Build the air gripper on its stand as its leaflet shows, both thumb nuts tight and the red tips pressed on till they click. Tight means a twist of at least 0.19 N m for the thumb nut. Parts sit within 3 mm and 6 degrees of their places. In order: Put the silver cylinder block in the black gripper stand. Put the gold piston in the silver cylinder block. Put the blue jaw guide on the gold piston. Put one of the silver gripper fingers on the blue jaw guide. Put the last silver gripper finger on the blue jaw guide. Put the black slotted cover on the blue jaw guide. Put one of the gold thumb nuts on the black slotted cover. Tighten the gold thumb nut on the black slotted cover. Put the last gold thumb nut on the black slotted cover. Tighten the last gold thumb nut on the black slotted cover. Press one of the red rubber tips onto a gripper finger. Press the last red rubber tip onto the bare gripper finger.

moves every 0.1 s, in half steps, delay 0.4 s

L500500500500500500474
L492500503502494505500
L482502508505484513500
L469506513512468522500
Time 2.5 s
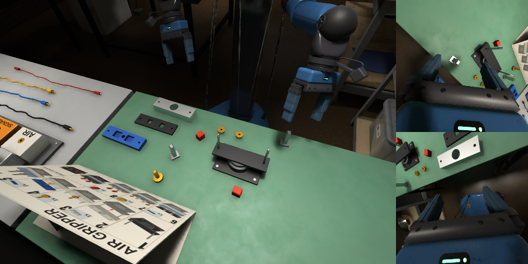C553 R476615416508587452418534547094e497574519 L564615340480587456409467476094e580581444

L453508519519454532500
L440510525525444539500
L432512528532436544500
L428514528536432543500
L428512528537430541500
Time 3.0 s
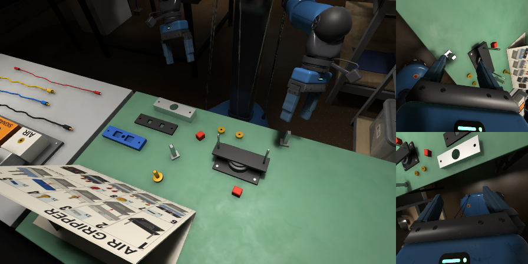C553 R476615416508587452418534547094e497574519 L557617343476588458423457453068e581581445

L429512531540430538500
L429512531543430537500
L429512531544430534500
L430512532546430530500
L429512531548430526500
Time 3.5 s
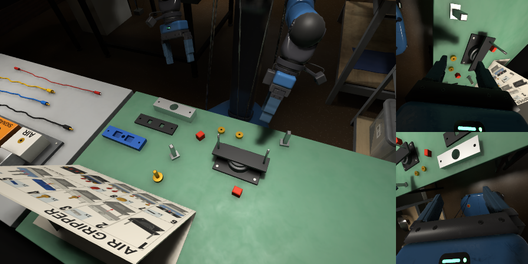C553 R476615416508587452418534547094e497574519 L537620351466589469487463408068e583581444

L429512529551430523500
L431512530552428520500
L431512530552428515500
L430512532551430513500
L430512532553428509500
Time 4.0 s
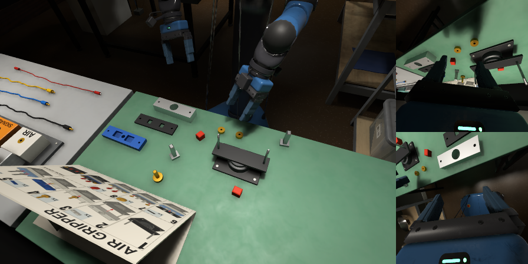C553 R476615416508587452418534547094e497574519 L518624359458589483554509416068e582582438

L431512530552428504500
L431512530553428503500
L431512530552428500500
L433512531552428496500
L433512531551426491500
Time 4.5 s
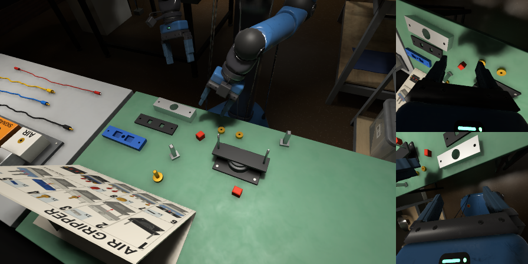C553 R476615416508587452418534547094e497574519 L499628368457590497589542481068e577582429

L433512531550426488500
L436510528545432486500
L444508524538438486500
L457506521531452487500
L470504514521466491500
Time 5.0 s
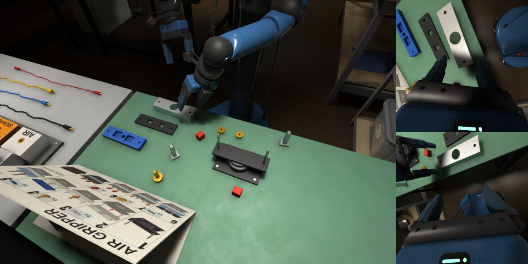C553 R476615416508587452418534547094e497574519 L480631376459590512575526560068e565580421

L484502508513480495500
hold
hold
hold
hold
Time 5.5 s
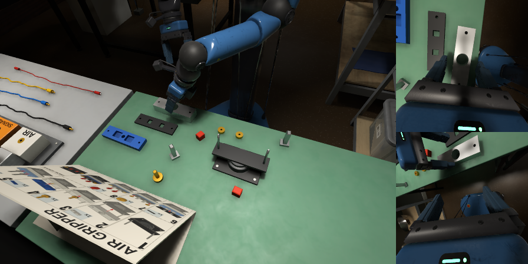C553 R476615416508587452418534547094e497574519 L469633381463591519546500589068e556577416

L492516503
L486532507
L489536506497502501500
L495532502
L497518501
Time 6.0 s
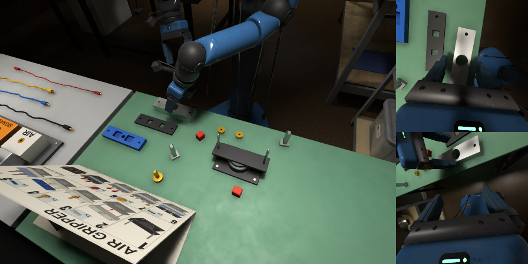C553 R476615416508587452418534547094e497574519 L469635382463591520546500589068e556577416

L500504500
hold
L502500501500500500468
L500500500
hold
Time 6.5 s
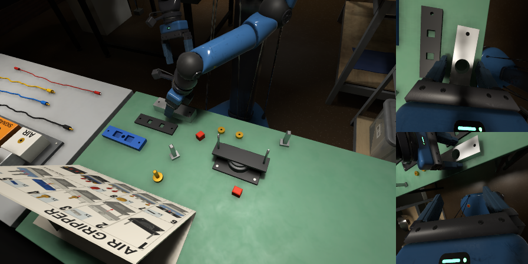C553 R476615416508587452418534547094e497574519 L467641382462591519547501588068e555577416

hold
hold
hold
hold
hold
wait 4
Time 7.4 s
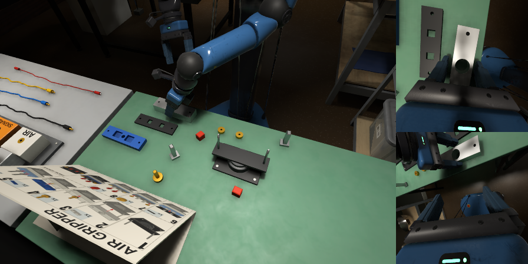C553 R476615416508587452418534547094e497574519 L467641382462591519547501588047e555577416

L500480500
L506460496
L521442481500498500500
L543436464
L561442447
L571452439500498500500
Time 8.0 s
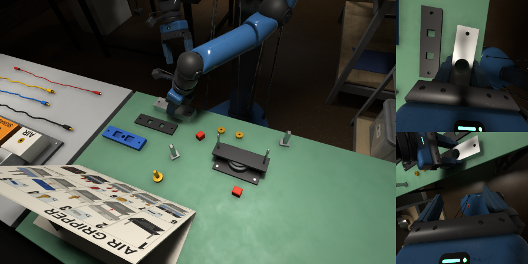C553 R476615416509587452418534547094e497575519 L468637382463591519547501588046e555577416

L574458436500496500500
L574460436
L574458436500498500500
L574458436
L574458436500498500500
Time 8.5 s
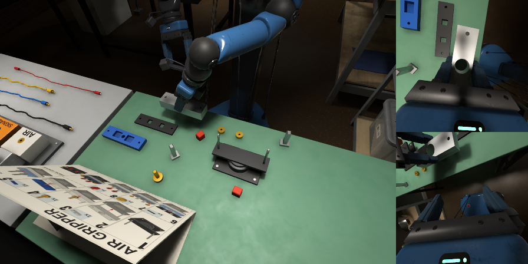C553 R476615416508587452418534546094e497574519 L482625370462591519545500589046e561578414

L574458436500496500500
L571458439
L565462443500498500500
L551470456
L534480471
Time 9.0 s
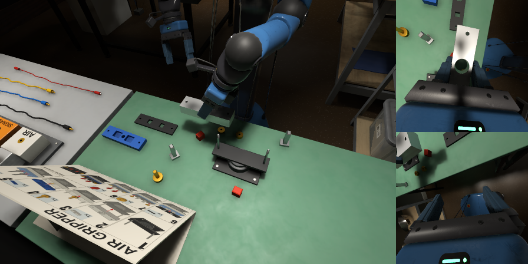C553 R476615416509587452418534546094e497574519 L502614352462591518543500590046e565577408

L516488487
hold
hold
L500496500
L503496497
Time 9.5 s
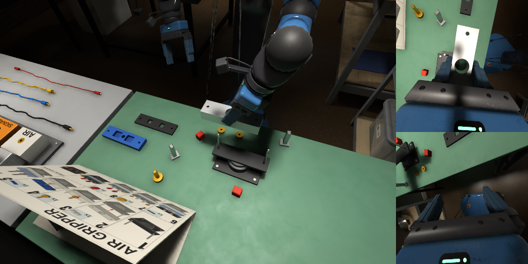C553 R476615416508587452418534547094e497574519 L515607341462591518542500591046e567575402

L508496480
L514496460
L521496444
L524498438
L517504453
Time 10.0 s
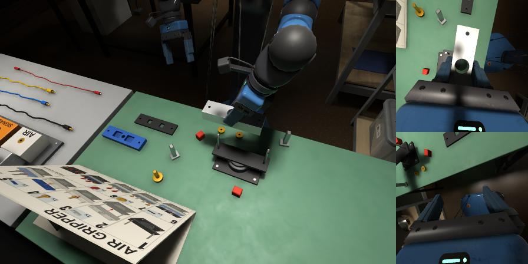C553 R476615416508587452418534547094e497574519 L516607340462591518542500591046e567575400

L512508472
L505504489
hold
hold
hold
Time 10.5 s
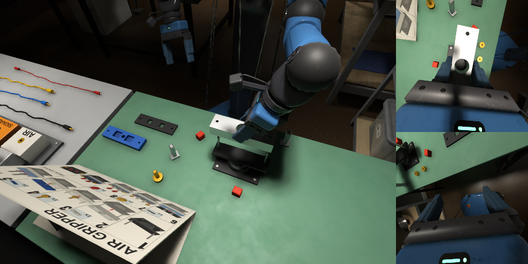C553 R476615415508587452418534547094e497574519 L520609326462591518542500591046e566570390

hold
hold
L501500503
L499504502501500503500
L499506502
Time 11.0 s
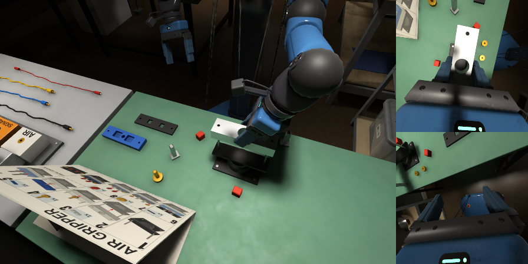C553 R476615416508587452418534547094e497574519 L521609325462591517542500591046e566570390

L500504500
L502506501
L502508501
L502508501
L500506500
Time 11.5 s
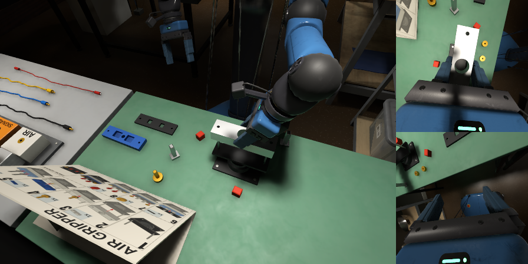C553 R476615416508587452418534547094e497574519 L520611325461590518542500591046e567570390

L500506500
L499506502
L501506503
L502506501
L502506501
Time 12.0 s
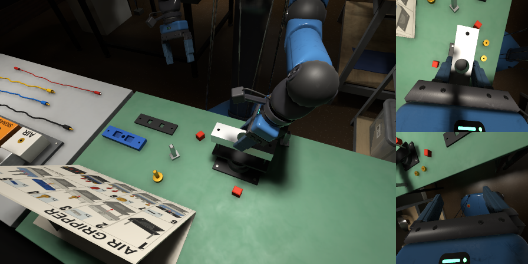C553 R476615416508587452418534547094e497574519 L521615325461590518542500591046e567571391

L500506500
L500506500
L500506500
L502506501
L502506501
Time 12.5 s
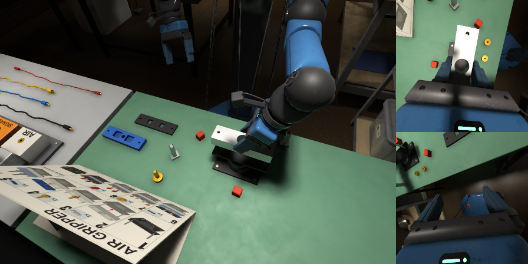C553 R476615416508587452418534547094e497574519 L521617325461590518542500591046e567571391

L502506501
L499506502
L499506502
L502506501
L502506501
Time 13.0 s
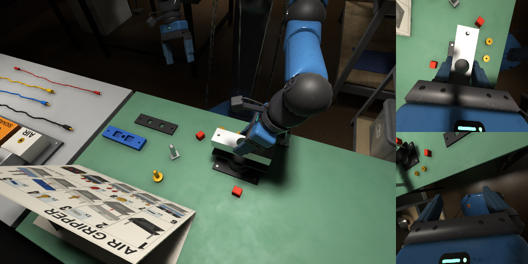C553 R476615416508587452418534547094e497574519 L521620325461590518542500591046e567571391

L500508500
L500508500
L502506501
L502504501
L499506502
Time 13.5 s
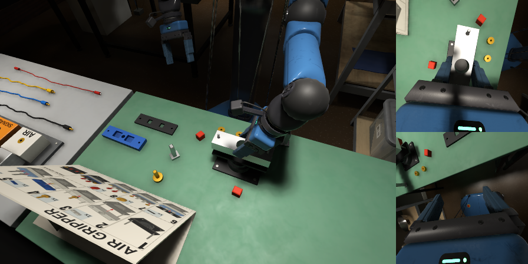C553 R476615416508587452418534547094e497574519 L521624325461590518542500591046e567571391

L499508502
L502506501
L502506501
L500506500
L500506500
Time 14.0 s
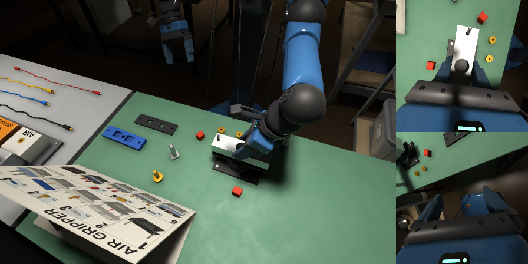C553 R476615416508587452418534547094e497574519 L520627325461590518542500591046e567571391

L500506500
L502504501
hold
L500496500500500500500
hold
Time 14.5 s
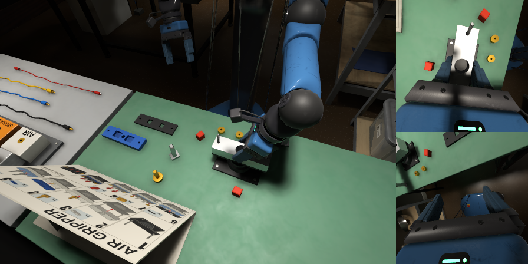C553 R476615416508587452418534547094e497574519 L521629325461590518542500591046e567571391

hold
hold
hold
hold
L500500500500500500515
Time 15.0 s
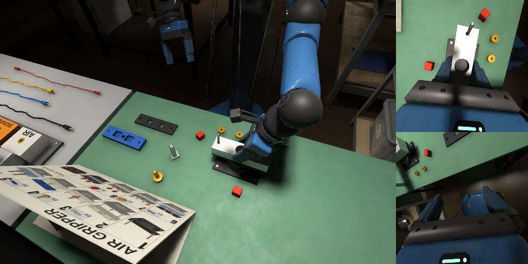C553 R476615416508587452418534547094e497574519 L521629325461590518542500591046e567571391

hold
hold
hold
hold
hold
hold
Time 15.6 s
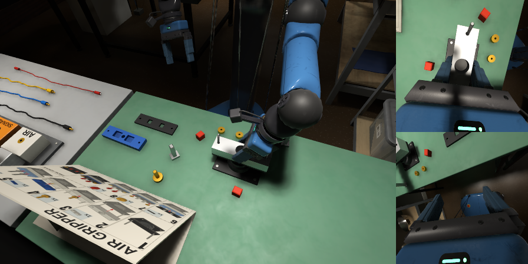C553 R476615416508587452418534547094e497574519 L521629325461590518542500591046e567571391

hold
hold
L502490501
L502476501
L503462499
L507454499
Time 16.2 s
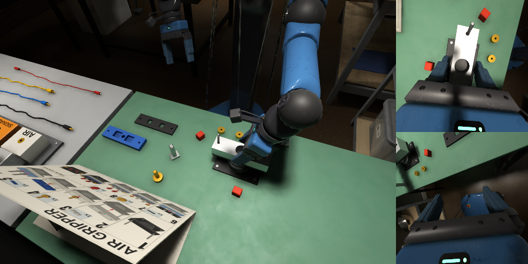C553 R476615416508587452418534547094e497574519 L521629325461590518542500591061e567571391

L516452494
L524454488
L524462488
L521474491
L513486495
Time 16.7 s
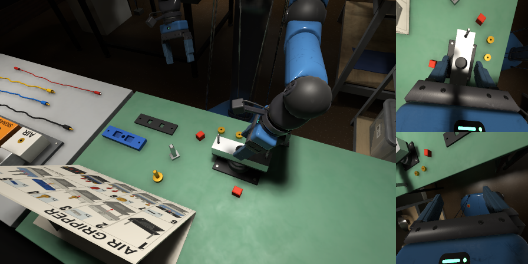C553 R476615416508587452418534547094e497574519 L523619325461591517542501591061e567571391

hold
hold
L490486494502490505485
L479472483504478510500
L473466476505472513500
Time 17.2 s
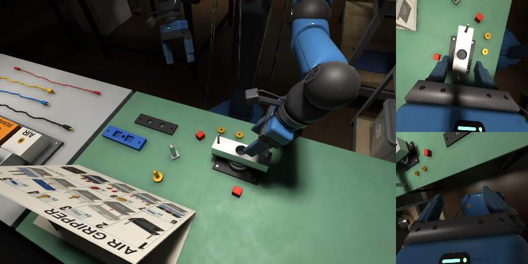C553 R476615416508587452418534547094e497574519 L527613322461590517542500591061e569570389

L471462475505470513500
L470460472503470514500
L470460472500470515500
L470460472502468516500
L472462473502470516500
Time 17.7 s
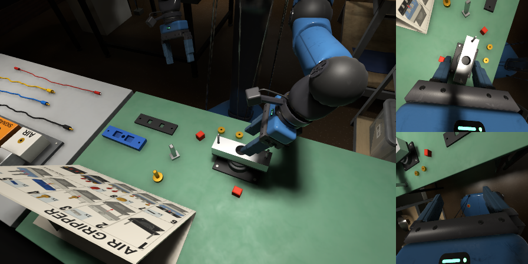C553 R476615416508587452418534547094e497574519 L522606318451586512524499597046e569569387

L475466477499474513500
L480472481498478510500
L488484488500486506500
hold
L500500500499500502500
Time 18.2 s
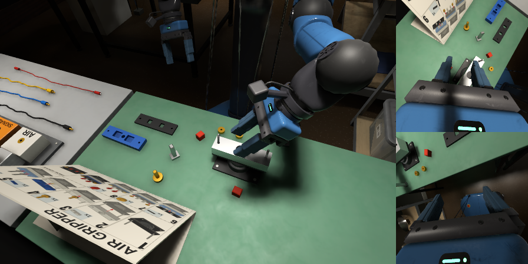C553 R476615416508587452418534547094e497574519 L514596310438578497496500600046e568569387

hold
hold
B500500501
B501497509
B503493523
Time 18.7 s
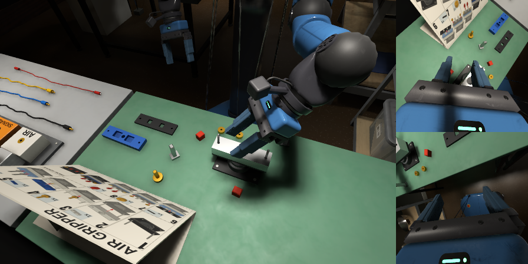C553 R476615416508587452418534547094e497574519 L512594309436576493490500599046e568569388

B505489539
B507485552
B508482561
B509481566
B509481567
